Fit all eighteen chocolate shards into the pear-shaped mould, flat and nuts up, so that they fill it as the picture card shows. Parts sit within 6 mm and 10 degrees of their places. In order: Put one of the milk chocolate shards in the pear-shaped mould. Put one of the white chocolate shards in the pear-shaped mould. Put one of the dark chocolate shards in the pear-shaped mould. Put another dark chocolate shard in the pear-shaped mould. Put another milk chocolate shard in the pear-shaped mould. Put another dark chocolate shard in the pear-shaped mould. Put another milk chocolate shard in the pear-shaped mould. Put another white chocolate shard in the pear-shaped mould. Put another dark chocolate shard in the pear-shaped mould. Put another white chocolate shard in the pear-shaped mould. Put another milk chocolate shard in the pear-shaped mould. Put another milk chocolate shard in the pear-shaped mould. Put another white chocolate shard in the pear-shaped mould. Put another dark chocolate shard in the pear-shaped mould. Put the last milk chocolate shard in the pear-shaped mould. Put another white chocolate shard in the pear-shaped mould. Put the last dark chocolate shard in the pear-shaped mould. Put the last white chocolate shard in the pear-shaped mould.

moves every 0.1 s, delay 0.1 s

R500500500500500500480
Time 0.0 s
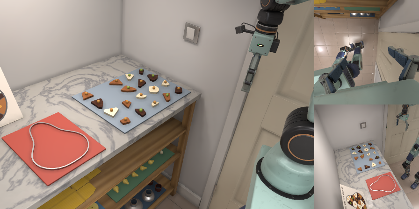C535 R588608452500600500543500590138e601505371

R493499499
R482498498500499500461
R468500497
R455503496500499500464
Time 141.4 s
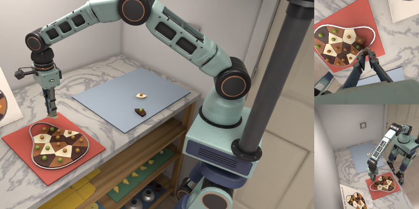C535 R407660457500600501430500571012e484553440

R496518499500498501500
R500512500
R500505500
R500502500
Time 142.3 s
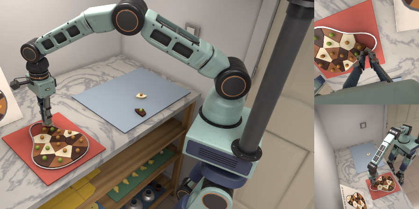C535 R405667456500600501427499569012e483556441

R500504499
R500503500
R500503500
R500503499
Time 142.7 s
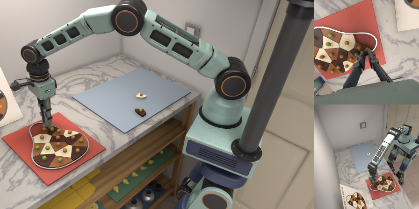C535 R405668456500600501428499569012e482556440

R500504498
R500504499
R501504500
R501504501
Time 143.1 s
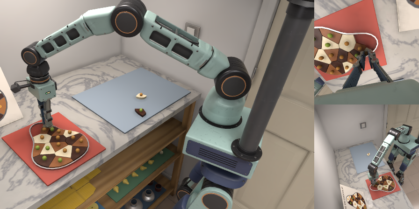C535 R406670455500600501428499569012e482557440

R501503500
hold
hold
R501501500500500500510
R501501500500500500509
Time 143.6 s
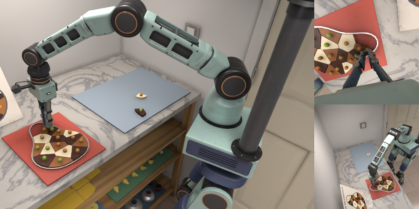C535 R406670455500600501428499569012e482557440

hold
hold
R499495500
R500486500
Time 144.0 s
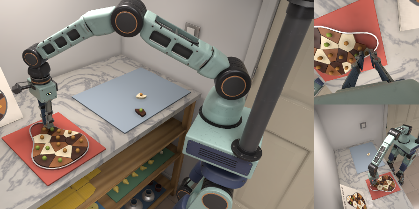C535 R406670455500600501428499569021e482557440

R506477502
R517471506e515472498
R530473511500501500503e521464499
R543481515500502499500
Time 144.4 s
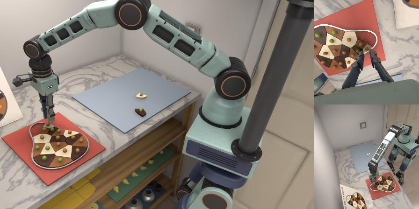C535 R411660457499600501428498569022e489545440

R553490519500502499500
R561494522500502499500
R565495524500502499503
R566497524500502499500
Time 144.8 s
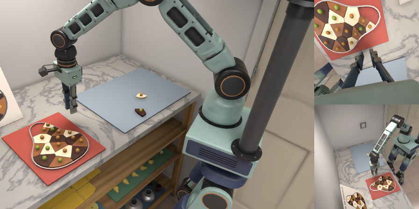C535 R434656466499600501430498572026e503529444

R565499523499502499500
R565501524500502499500
R565502524500502498500
R565504524500502498500
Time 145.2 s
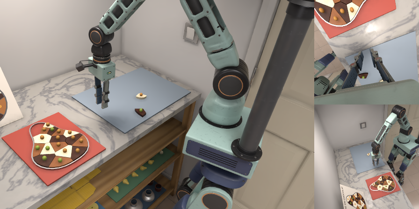C535 R463655477499600501433499574027e518519449

R563507523500503499503
R558509521500503499503
R547511517500502499503
R535514513
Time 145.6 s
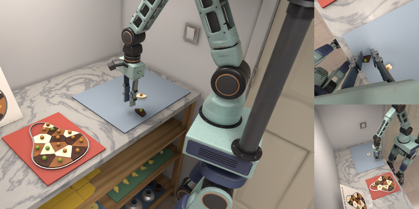C535 R489658487499600500435499576031e527515455

R522514509
R509509504
R502505500
hold
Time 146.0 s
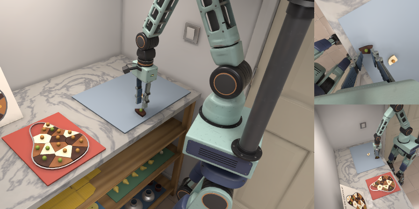C535 R497663490500600500436500577031e527516458

hold
hold
R499509500
R499518499
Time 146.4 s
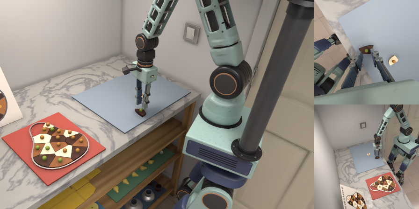C535 R497663490500600501436499577031e526517459

R499517499
R500510500500500500469
R500504500
hold
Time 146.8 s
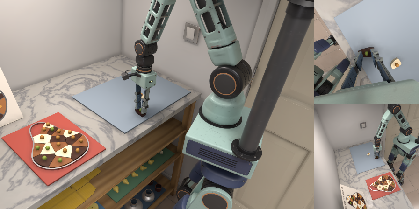C535 R497670490501600500436500577028e522520462

hold
R500500500
hold
R500499500
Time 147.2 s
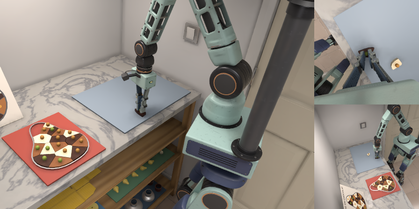C535 R496670490500600501436500577012e522520462

R500490500e503495491
R499480499
R490473495500501500500
R479472491
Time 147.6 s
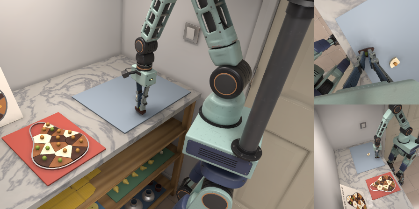C535 R495662489500600501436499577012e526516456

R464478485500502499500
R454487481500503499500
R445493477500503500500
R439494475499503501500
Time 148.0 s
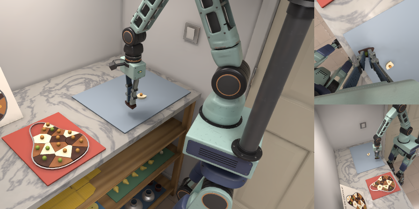C535 R479656483501600501439500579012e521517449

R437495473499503501500
R436497473500504501500
R438499474500504501500
R437499474500504501500
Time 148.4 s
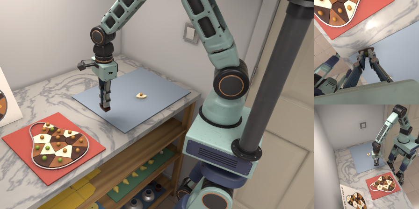C535 R452654471501600501443500582012e508524443

R437501475500504501500e467527486
R438503475500503501500e467531486
R437504475500503501500e467536488
R438505475500504501500
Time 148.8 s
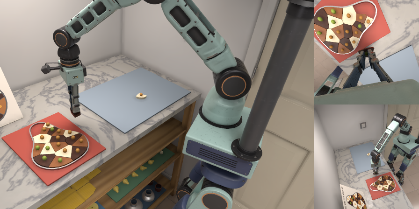C535 R425655459502600501447500585012e493539437

R443507477500503502500
R449509480499503502500
R460512485
R472516490500502502500
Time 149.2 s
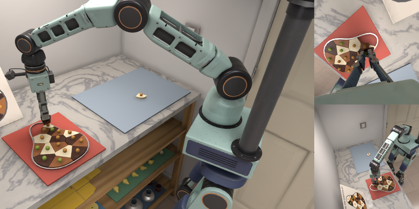C535 R402658448501600501451500587012e481558434

R485518495500501502500
R495518499
R499513502
hold
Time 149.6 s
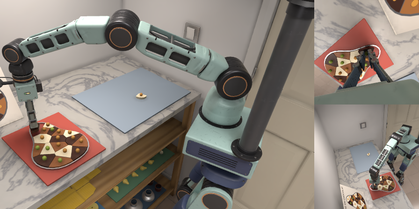C535 R396666446500600501452499588012e478566434

R500501500
R500500500
hold
hold
R501503500
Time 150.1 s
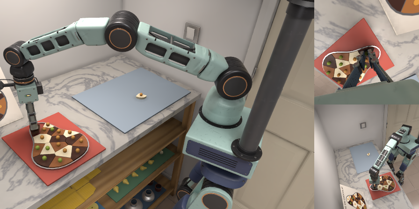C535 R396666446500600501452499588012e478566434

R501505499
R501505499
R501504500
R501504500
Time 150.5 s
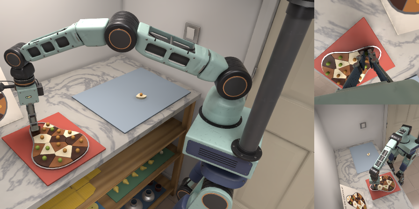C535 R396668446500600501452499588012e478566434

R501504500
R500504500
R499504500
hold
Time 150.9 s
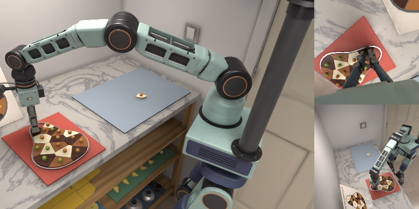C535 R397670446500600501452499588012e478567434

hold
R500501500500500500510
R500501500500500500509
hold
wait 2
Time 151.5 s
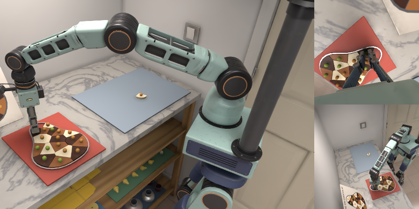C535 R397670446500600501452499588012e478567434

R500500500
R500498500
R500490500
R502481501
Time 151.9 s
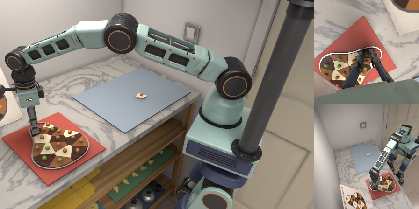C535 R397670446500600501452499588021e478566434

R510474506
R519473514500499500503
R531479523
R541487530500500499503
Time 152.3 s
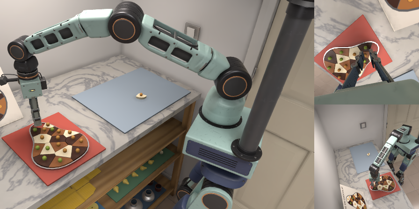C535 R402659450499600501451499587024e484552436

R548492535500500499500
R552494538e526464513
R555495540e526468513
R555496540500499499503
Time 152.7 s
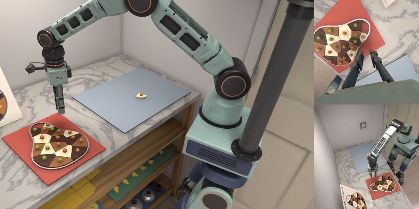C535 R423656467499600501452499587025e495536442

R555497541
R554498541
R555500541
R555501541
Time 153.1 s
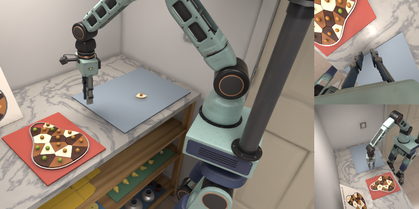C535 R447655485499600500451499587028e507527452

R554502540
R554504541501500499503
R555505541
R554506540500499499500
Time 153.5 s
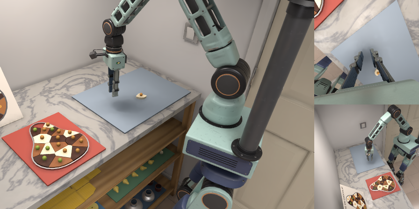C535 R470656503500600501451499587031e517523461

R550507538e516500520
R544508533
R535511526
R524513519
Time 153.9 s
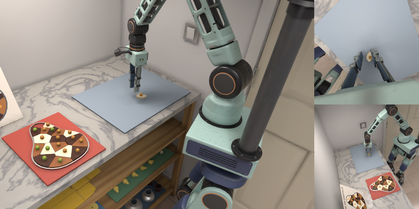C535 R491659519500600500450500587031e523523470

R512511510
R503506502
R500502500
R500501500
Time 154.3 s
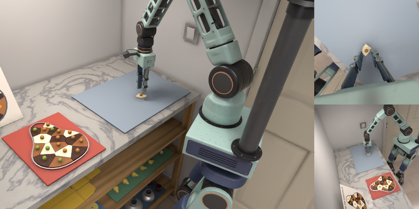C535 R496663522501600500450500587031e523525473

hold
hold
R500509499
R500518499
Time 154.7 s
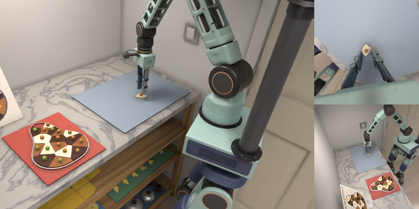C535 R496664523501600501450500587031e523526474

R500517499
R499510500500500501469
R500504500
hold
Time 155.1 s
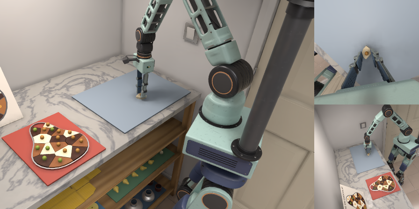C535 R496670522500600500450500587023e521528476

R500500500
hold
hold
R500498500
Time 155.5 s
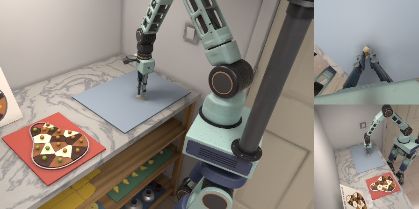C535 R496670522500600500450500587012e521528476

R500490500
R499481499500501499500
R493474495500506499500
R485473490500512500500
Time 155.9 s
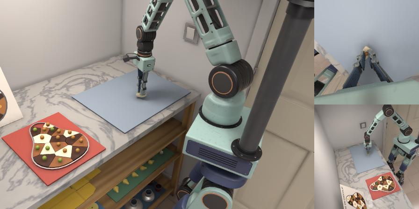C535 R495664522501600501452500587012e523525472

R475480484500520500500
R467489479499526500500
R461494475499531499500
R457495472499534500500e474505473
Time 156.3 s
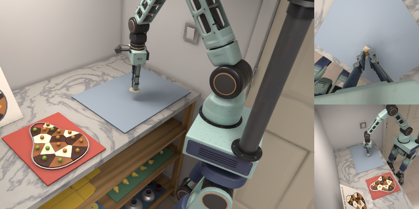C535 R484657514500600500482500598012e517523462

R455495471499535500500e474507472
R454496471499536500500
R456497472500536500500
R457498472500535500500
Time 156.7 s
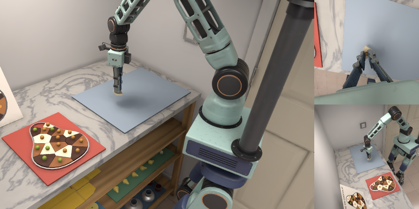C535 R464655502501600500534500594012e507527450

R455498471500536501500
R455499471500536501500
R456500472500536500500
R456501472500535500500
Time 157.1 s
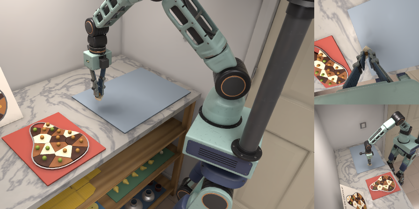C535 R445654489500600500578500563012e498534439

R456502472500535501500
R456503472500536501500
R457504473500536500500
R456504473500536500500
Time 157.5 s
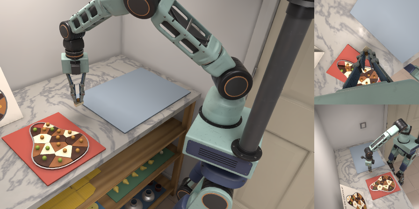C535 R426654476500600501599500515012e489545430

R455505472500536501500
R455506472500535501500
R460507476500532500500
R464508479500529500500
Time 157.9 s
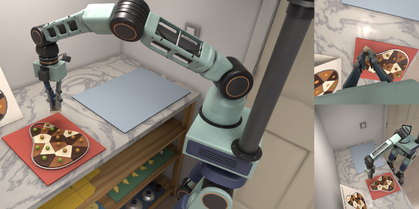C535 R407657463500600501593500463012e480560425

R471510483500524501500
R479513488500517501500
R489516495500509501500
R497518499
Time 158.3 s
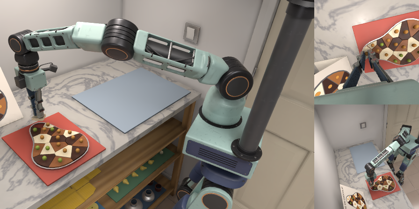C535 R396662456501600502578500437012e476573427

R500512500
R500505500
hold
hold
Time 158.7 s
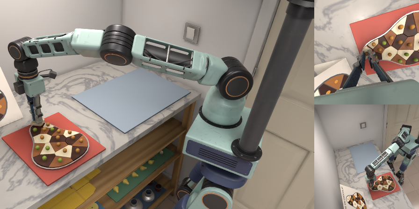C535 R396666456500600502577501436012e476574427

hold
R500501499
R501502498
R501503499
R500503499
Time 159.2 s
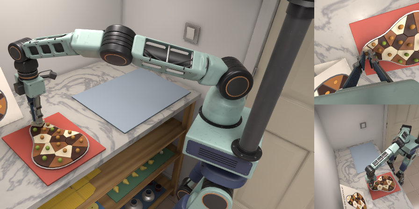C535 R396667456500600502577501436012e476574426

R501503499e500502495
R502503498
R502504498
R500504499
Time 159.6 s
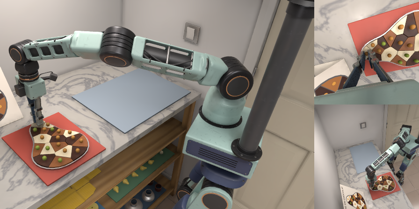C535 R397668455500600502577501436012e476574424

R500505500
R500504501
R499502501
hold
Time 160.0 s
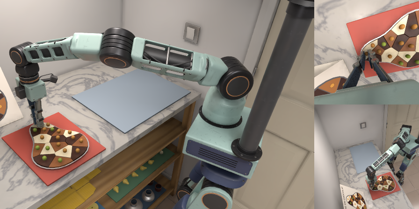C535 R397670455500600501577501436012e476575425

hold
R500501500500500500510
R500501500500500500509
hold
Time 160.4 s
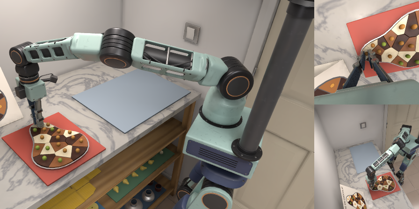C535 R397670455500600501577501436015e476575425

R499500500
R499498500
R500489501
R501474499500499500540
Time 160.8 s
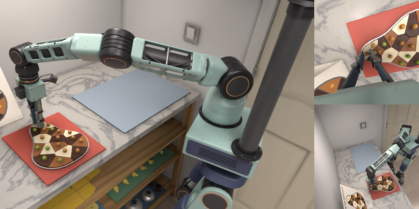C535 R396670455500600501577501436021e476575425

R504453494500499500540
R508440487500500500540
R512443480500500500540
R516458474500500500540
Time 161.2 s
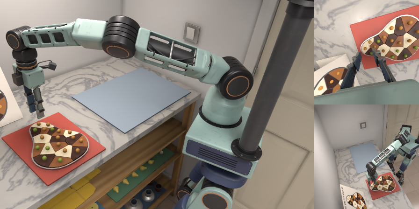C535 R399649451499600501577501437055e481559420

R517474472500500499540
R517482471499500499540e515480477
R514492477499500499540
R509500484500500499533
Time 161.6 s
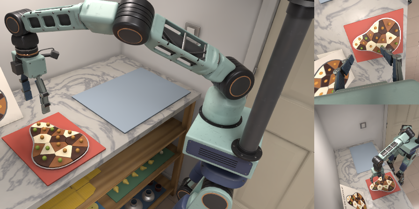C535 R406637440499600500577501437112e489549411

R504502492
hold
R501500500
hold
